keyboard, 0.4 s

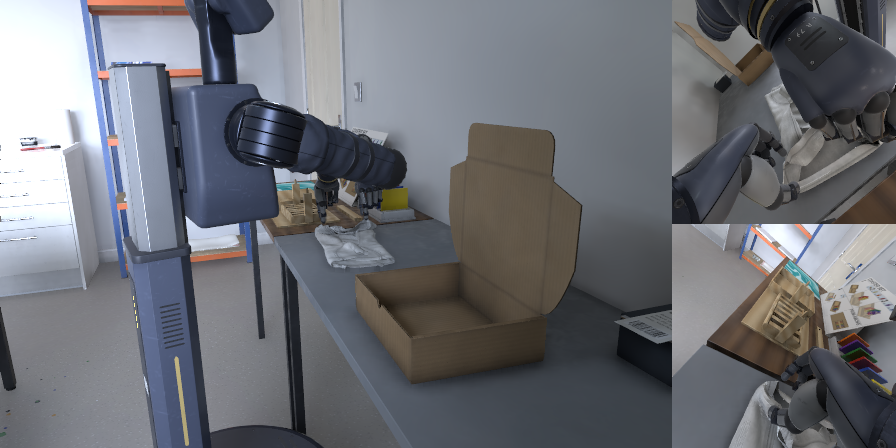R -56 373 1532, -1 100 0, -13 0 99, 25, tips 15 19 124, 15 75 126, 6 44 74, -10 40 66, -22 39 59. L 73 372 1548, 0 100 0, -13 0 99, 26, tips 15 -19 124, 15 -75 125, 6 -44 74, -10 -41 66, -22 -39 59. Base. Camera 433, -1 25 97, 100 4 0

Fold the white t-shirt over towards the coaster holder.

L> d7 f3 s11 q1
